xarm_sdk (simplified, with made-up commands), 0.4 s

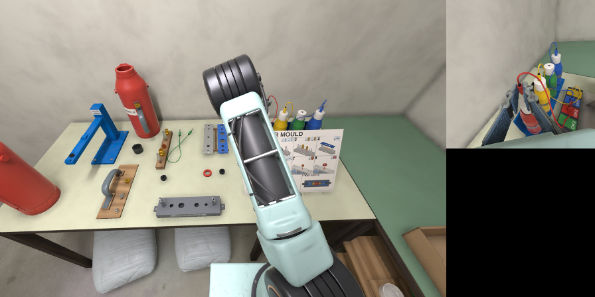R 776 -77 282, 64 -64 -43, -71 -71 -1, 13. Base. Head 0 47. Camera -1 135 783, 68 0 -73, 0 -100 0
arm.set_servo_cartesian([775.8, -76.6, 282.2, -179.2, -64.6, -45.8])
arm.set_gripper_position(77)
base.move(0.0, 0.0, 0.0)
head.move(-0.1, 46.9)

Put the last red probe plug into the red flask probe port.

arm.set_servo_cartesian([776.5, -77.4, 267.4, -179.2, -64.7, -45.8])
arm.set_gripper_position(0)
base.move(0.0, -0.1, 0.0)
